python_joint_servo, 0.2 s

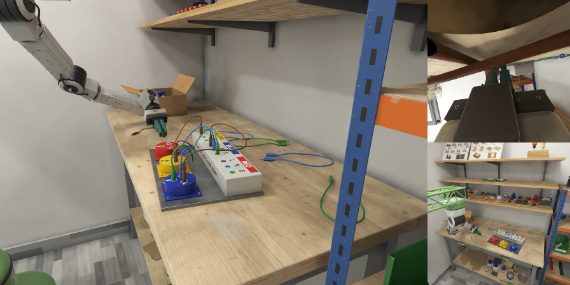R joints -79 47 91 52 -113 -81 -65, 756 161 18, 17 -83 -52, 98 20 0, 11. Torso joints 603. Base. Camera 647 -1038 387, 26 91 -33, 96 -27 -1
arm.servo_j([-1.373, 0.816, 1.593, 0.912, -1.969, -1.421, -1.136])
arm.gripper.move(0.011)
torso.move(0.603)
base.move(0.000, 0.000, 0.000)

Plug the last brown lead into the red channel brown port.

arm.servo_j([-1.379, 0.823, 1.598, 0.932, -1.958, -1.422, -1.153])
arm.gripper.move(0.000)
